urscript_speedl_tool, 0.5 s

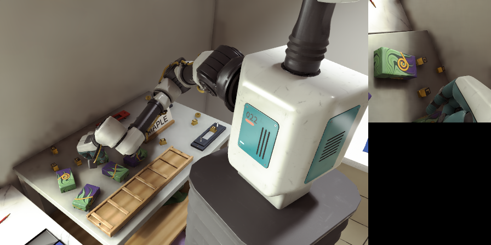R -283 718 777, 8 93 35, -96 -1 26, 20, tips 15 22 124, 15 72 125, 7 44 74, -10 40 66, -21 39 59. Base. Camera 1654, 2 58 82, 100 -4 0

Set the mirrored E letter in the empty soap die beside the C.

speedl(in_tool([-0.044, 0.262, 0.034, 0.18, 0.14, 0.53]), a=5)
rq_move(202)
set_thumb([0.000, 0.000, 0.000])
set_index([0.000, 0.000, 0.000])
set_middle([0.000, 0.000, 0.000])
set_ring([0.000, 0.000, 0.000])
set_little([0.000, 0.000, 0.000])
set_base([0.000, 0.000, 0.000])
